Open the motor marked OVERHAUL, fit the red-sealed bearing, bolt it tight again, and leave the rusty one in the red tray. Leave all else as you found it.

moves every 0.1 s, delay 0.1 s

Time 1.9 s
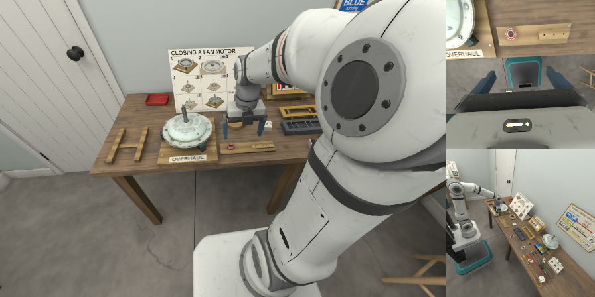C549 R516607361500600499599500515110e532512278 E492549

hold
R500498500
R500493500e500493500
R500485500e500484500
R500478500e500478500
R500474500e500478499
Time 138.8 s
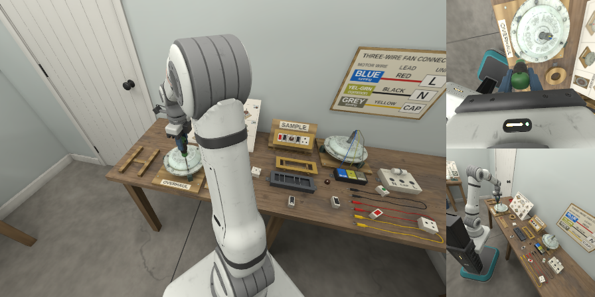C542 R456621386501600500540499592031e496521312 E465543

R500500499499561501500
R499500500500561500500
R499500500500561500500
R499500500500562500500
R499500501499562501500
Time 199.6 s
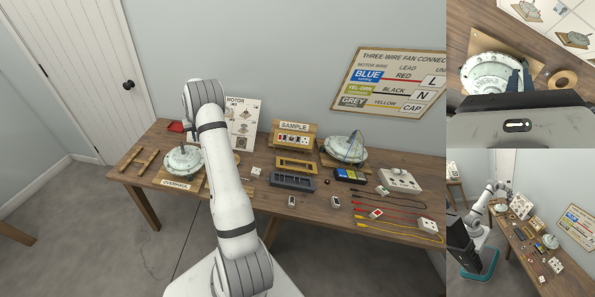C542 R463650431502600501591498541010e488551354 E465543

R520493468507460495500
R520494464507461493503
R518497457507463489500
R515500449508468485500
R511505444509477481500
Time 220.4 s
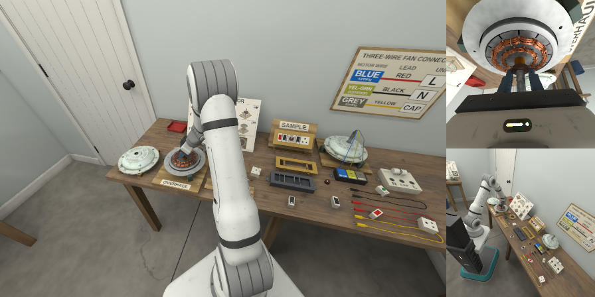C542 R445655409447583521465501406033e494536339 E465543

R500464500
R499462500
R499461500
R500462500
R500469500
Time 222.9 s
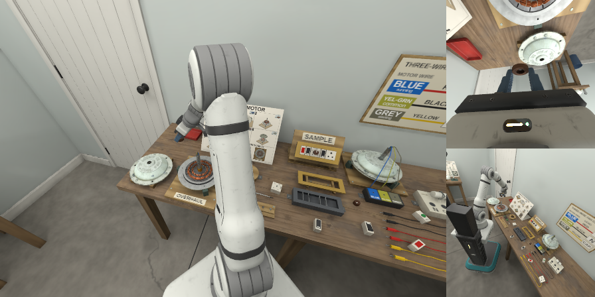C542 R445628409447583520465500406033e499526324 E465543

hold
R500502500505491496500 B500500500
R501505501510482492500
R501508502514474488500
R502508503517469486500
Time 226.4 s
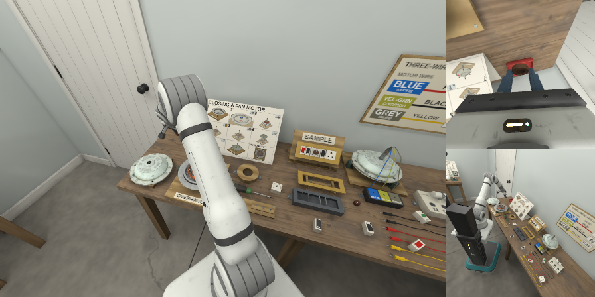C542 R436645443499585552404484523033e477545343 E465543

R505522548504478487500
R511527553503492494500
R514530555502500498500
R514528552501504500500
R512522541
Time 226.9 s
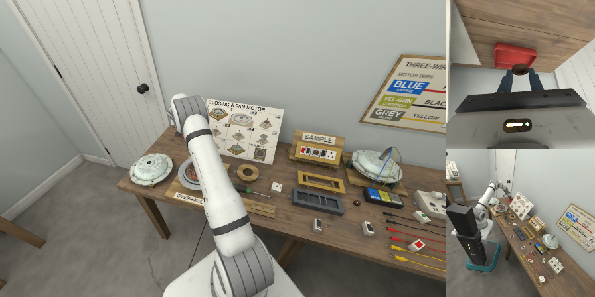C542 R440658469499583556400501498033e476565359 E465543

R509515528501503501500
R504507514
hold
R501499500500501500500
hold
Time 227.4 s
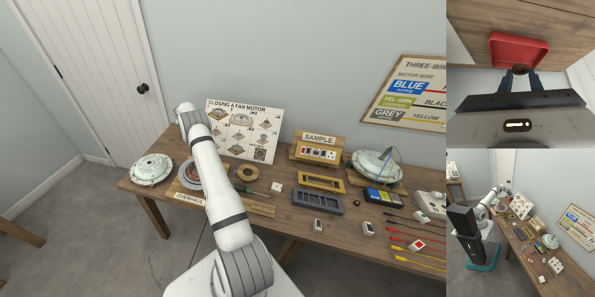C542 R443664480500582557400500501033e477581367 E465543

R500499500
R500501501
R501508504
R503516507
R503521506
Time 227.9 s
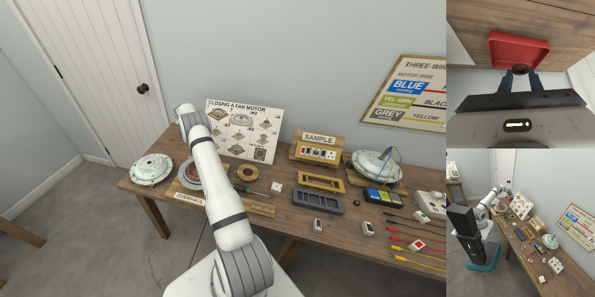C542 R443666481501583556400500502033e477582368 E465543

R502520504
R501516502
R501512501
R500507500
R500502499500501500512
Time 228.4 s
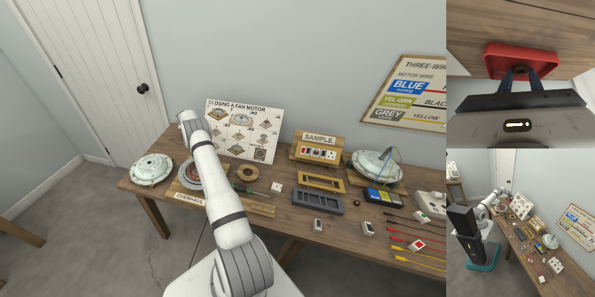C542 R444675482501583556400500502033e477590370 E465543

hold
R500499500
hold
hold
hold
hold
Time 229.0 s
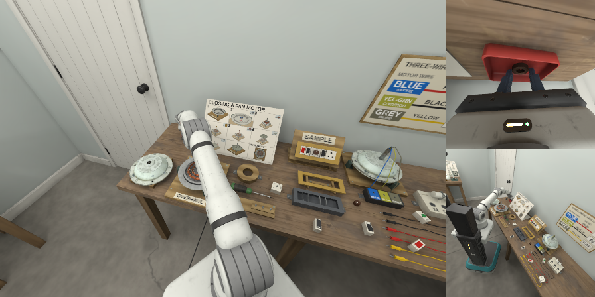C542 R444675482501583556400500502035e476591370 E465543

hold
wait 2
R500484499
R499468496500499500500
R496454485500498500500
R492453472500497500500
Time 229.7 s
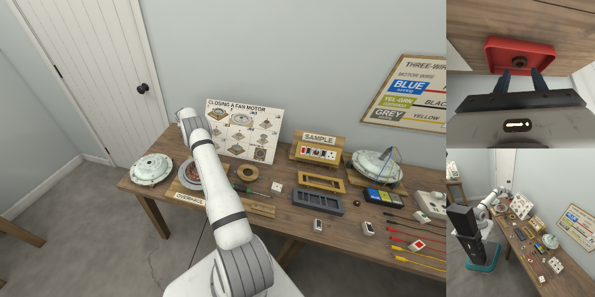C542 R444669482501582557400500502045e477586369 E465543

R489455460500497500500
R487461452499496500500
R486464449499496500500
R486466449499499502500
R490469451497510508500
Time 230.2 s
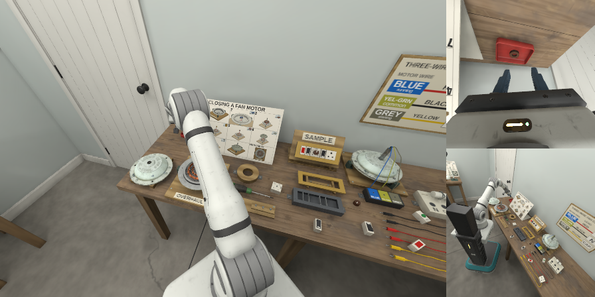C542 R438647461497582557400500496045e477556353 E465543

R495474455494523514500
R500482463493532518500
R502488471493535520500
R504492478492536520500
R505494481492537520500
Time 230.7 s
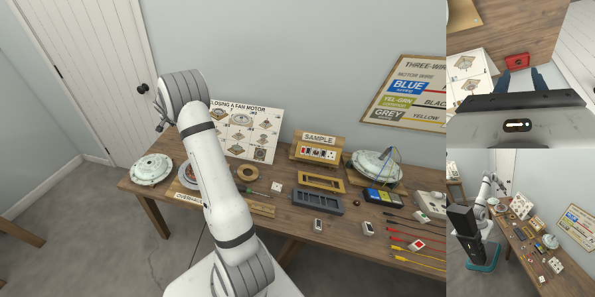C542 R437634440498586551410476536045e479540339 E465543

R505495483493537520500
R506496484493536519500
R506497486492536519500
R505497487493536520503
R505498488493536520500
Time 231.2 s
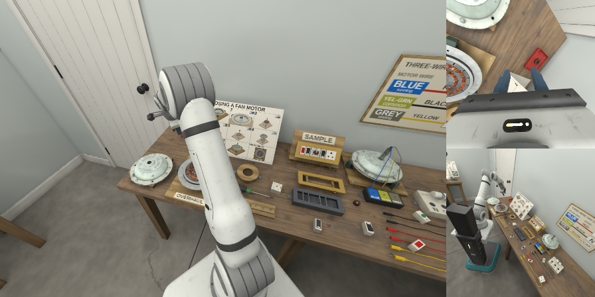C542 R439632431496592540465461585045e483536335 E465543

R506498488493536519500
R506498489493536519500
R506499490493535519500
R506498491493535519500
R506499491493536519500
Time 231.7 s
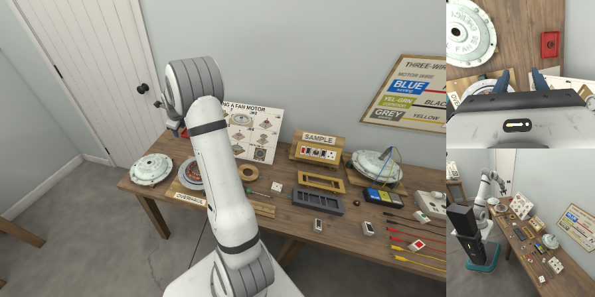C542 R442631425487593533538474589048e487532332 E465543

R504498491492536519500
R503497491490536518500
R503497491489536517500
R502497492488536516500
R502496492487536516500
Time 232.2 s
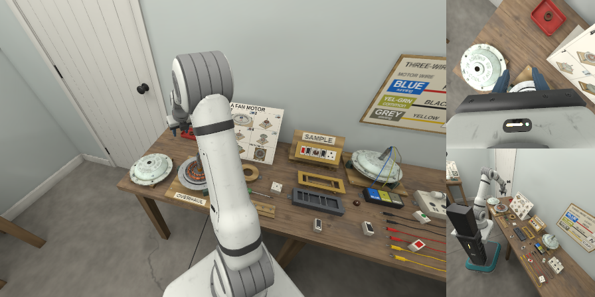C542 R445630420477593530589507546048e491530329 E465543

R501496492487536516500
R501496492487536516500
R501495492486536515500
R501494493485536515500
R500494493485535515503
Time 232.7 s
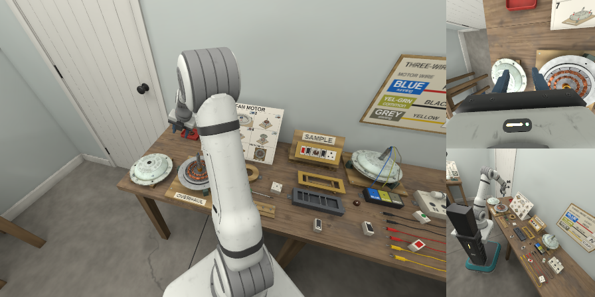C542 R445628416469592524590536477048e494528327 E465543

R500495493485535515500
R500494493484535515500
R499493494484535515500
R499492494483535515500
R499492494482535515500
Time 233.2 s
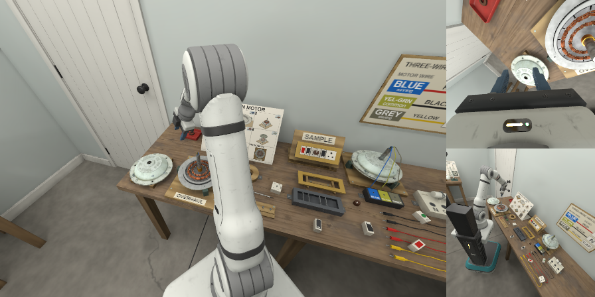C542 R445625412460589521544539419051e497526324 E465543

R499492495482534515500
R499492496483532514500
R500493497484528513500
R500494498487523510500
R500495498490517508500
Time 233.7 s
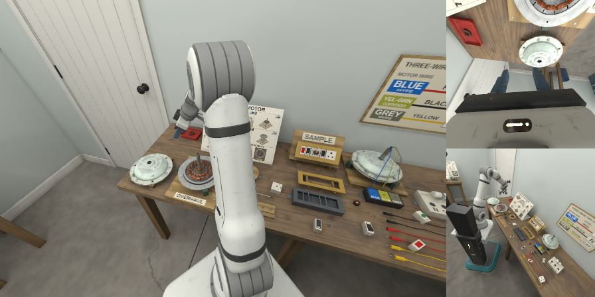C542 R445621410451585520486515402051e499524322 E465543

R499497498494509504500
R500499499498503502500
hold
R500500500500500500500
hold
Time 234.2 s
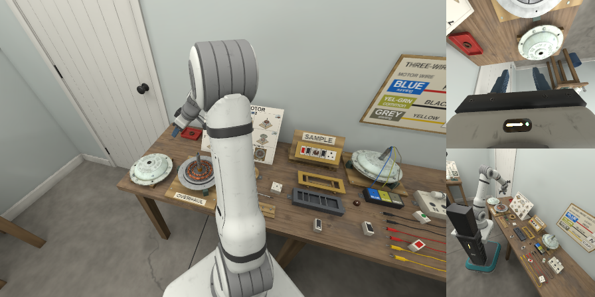C542 R445619409447582520465500406051e500524321 E465543

hold
hold
B492500500
B479500500
B467500500
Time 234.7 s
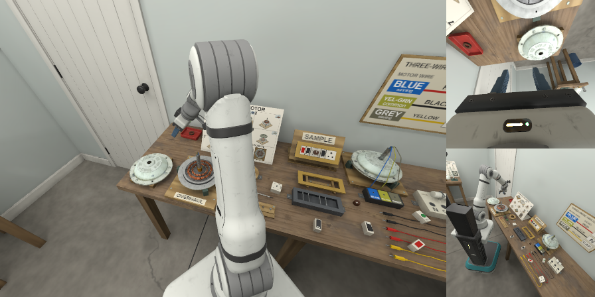C542 R445620409447583520465500406051e501524320 E465543

B459500500
B455500500
B457500500
B465500500
B477500500
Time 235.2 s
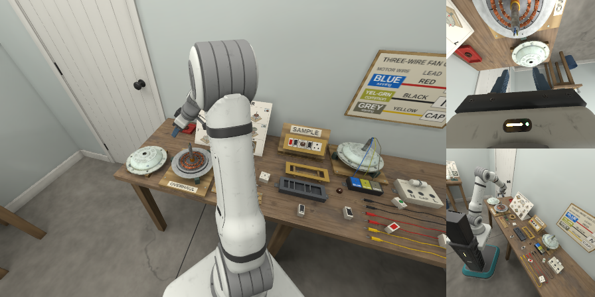C542 R444619409447582520465500406051e500524321 E465543

hold
hold
hold
hold
hold
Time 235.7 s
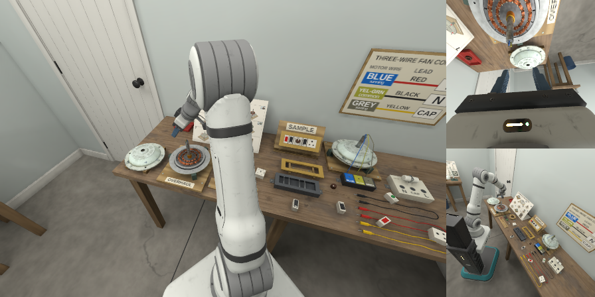C542 R445619409447583520465500406051e500524321 E465543

hold
hold
hold
R513502493
R528505485500499500500
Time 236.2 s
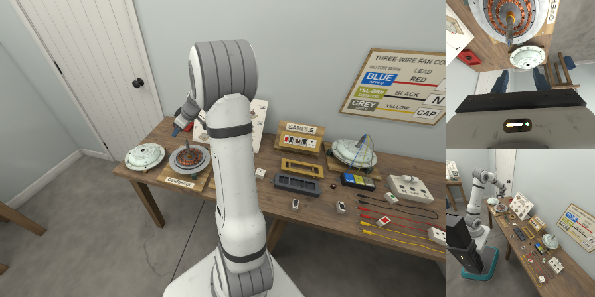C542 R444619409447583520465500406051e500524321 E465543

R543508478
R550513475500498500500
R552521475500497499500
R551528477499496498500
R547536480499495498500
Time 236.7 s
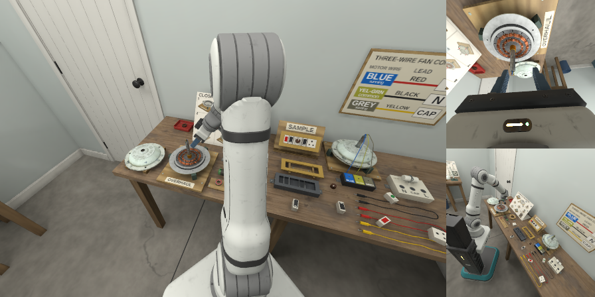C542 R469627398447583518468501405051e508521315 E465543

R544541483499494498500
R541545482499493499500
R537546479499493499500
R534545476500493500500
R531541475500493500500
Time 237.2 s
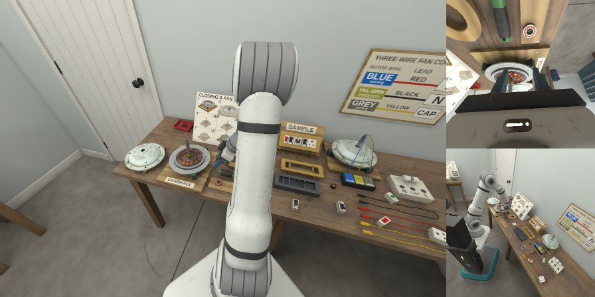C542 R491649388446583511479500402051e517525324 E465543

R524532478500495501500
R515521484500496501500
R507510491
hold
hold
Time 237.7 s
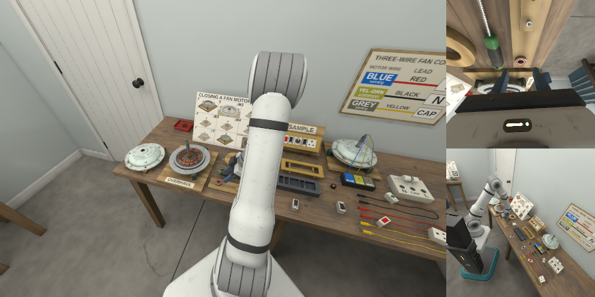C542 R500661380443582508487500401051e525531333 E465543

R500500500
R499502500
R493509501
R487517502500499499500
R483523503
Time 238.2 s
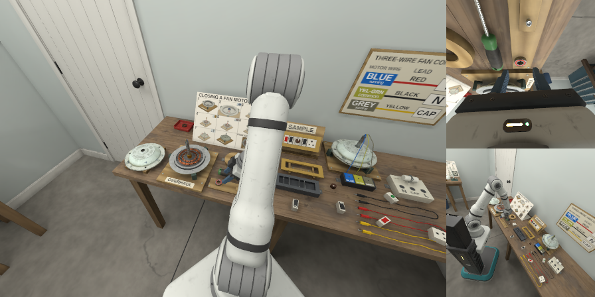C542 R498664381444582508487500401051e524532335 E465543

R481525503
R484522502
R489516501
R495508501500500500500
hold
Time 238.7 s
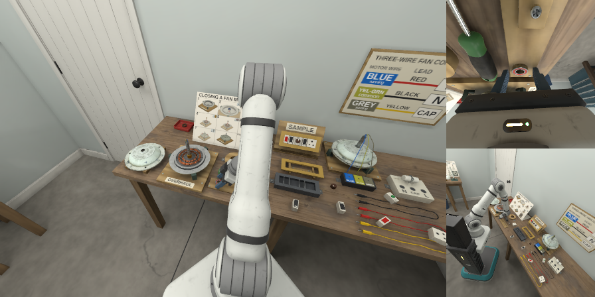C542 R491675381444583507487500401051e521539344 E465543

hold
R500500500500500500460
R500500500500500500460
R500500500500500500460
R500500500500501500460
R500500500500501500462
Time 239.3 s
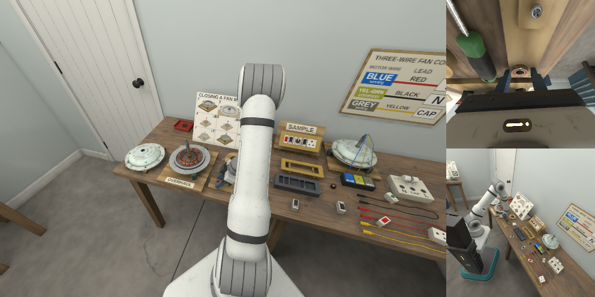C542 R491675382444583507488500401038e520539345 E465543

R500500500500500500500
hold
hold
R498485502
R495469504
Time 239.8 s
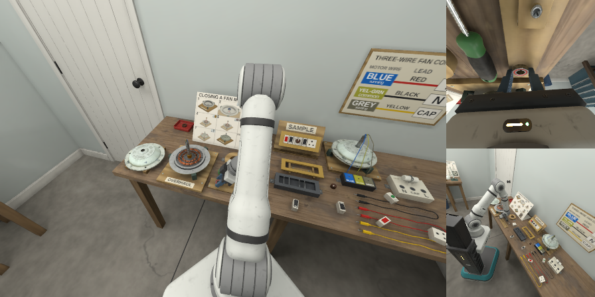C542 R491675382444583507487500401033e520539345 E465543

R490455508501502500500
R484449513500504500500
R476449520500506500500
R470453525500509500500
R466456528500511501500
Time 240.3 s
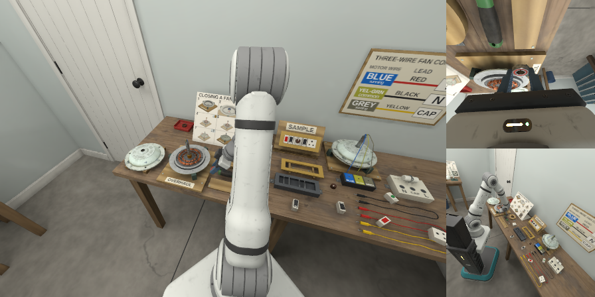C542 R485655386445583509483500401033e514527329 E465543

R465457529501511501500
R464460529501510501500
R464465530500510501500
R463476531500507501500
R464487530501504501500
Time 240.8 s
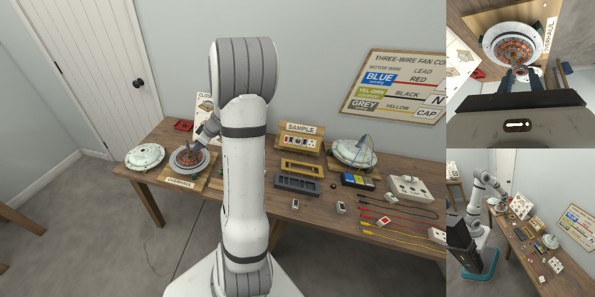C542 R467633400448583519466500406033e507523319 E465543

R470497524
R479501517500501500500
R489501509
hold
R500500500
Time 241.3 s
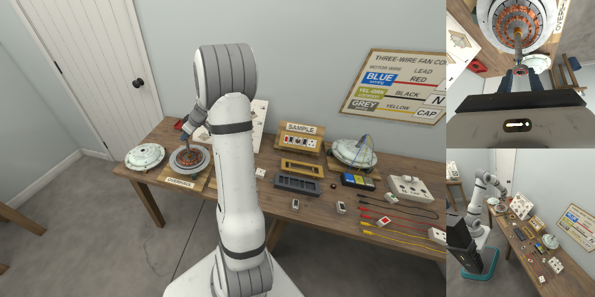C542 R451629412449583522460500408033e501526325 E465543

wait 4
R501500499
hold
hold
hold
R500500500
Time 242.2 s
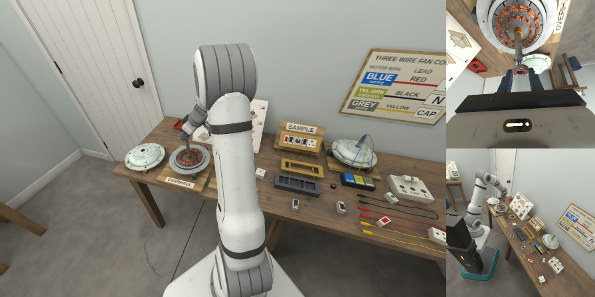C542 R451629412449583522460500408033e501526326 E465543

R500502500
R501504500
R501506500
R501506500501500501500
R500505500
R501505501
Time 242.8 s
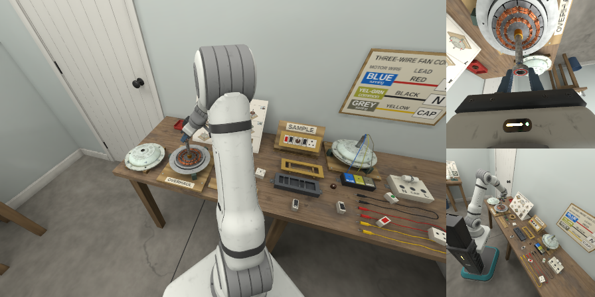C542 R451631412448583522460500408033e501527327 E465543

R501505500
R501506500
R500506500
R500506500
R500505500
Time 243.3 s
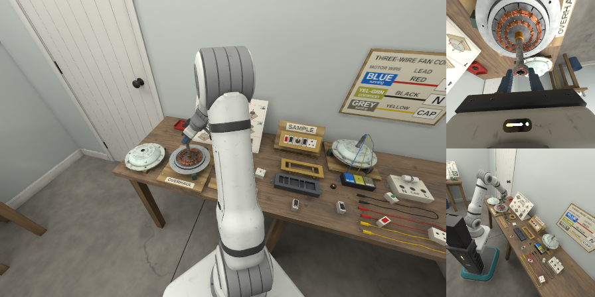C542 R451634412448582523460500408033e500528328 E465543

R500505499
hold
R500501500
hold
hold
hold
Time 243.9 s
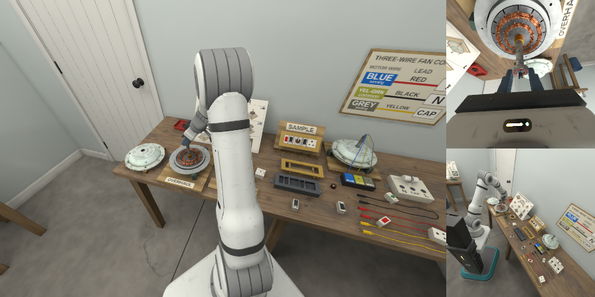C542 R451636412448582523460500408033e500528329 E465543

R500511500
R500523500
R500531500
R501531499
R501528499
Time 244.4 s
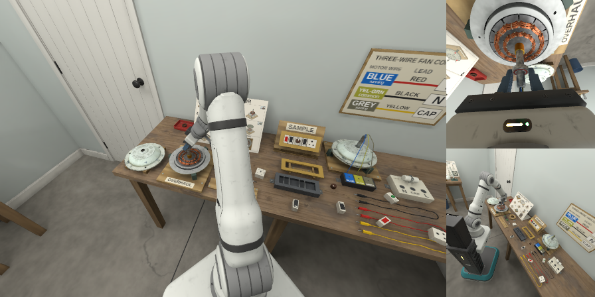C542 R451646412448582523460500408033e499531334 E465543

R501524500
R500517499
R500512499
hold
R501503499
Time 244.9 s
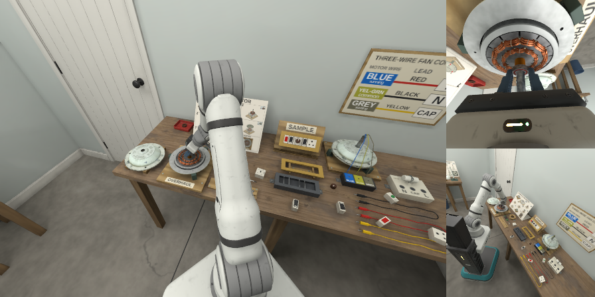C542 R451655413447582523460500408033e497536341 E465543

hold
hold
R500500500500500500500
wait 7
R500500500500500500517
hold
hold
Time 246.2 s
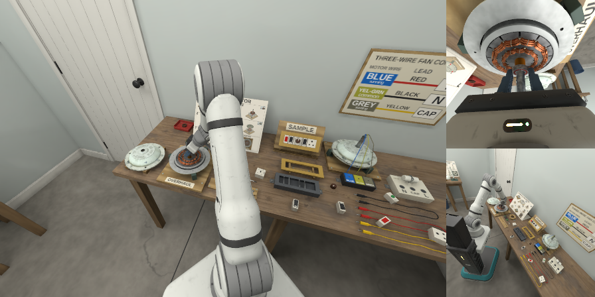C542 R451655412447582523460500408033e498536340 E465543

hold
hold
hold
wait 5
R500499500499500499500
hold
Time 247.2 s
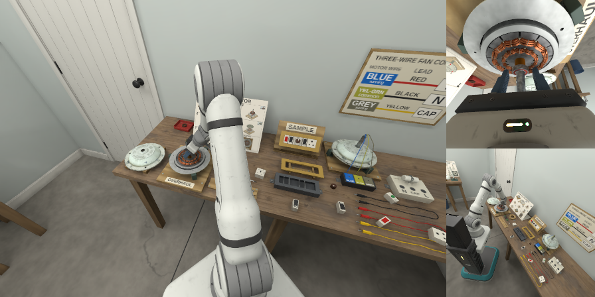C542 R451655412447582523460500408050e498536340 E465543

hold
R501498499
R508489496
R516478490500498500490
R522469480501488497500
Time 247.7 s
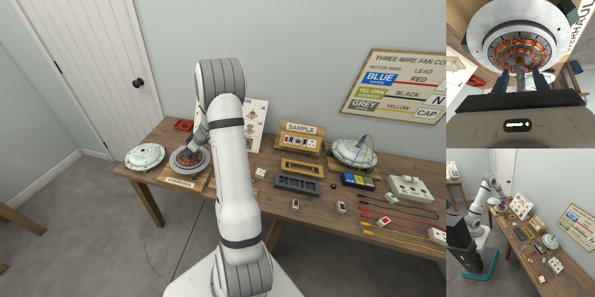C542 R453652411448582522461500408050e499535339 E465543

R525468469501477493480
R526476463500468489500
R525487461498463486488
R517496464497461485500
R506500469497460484500
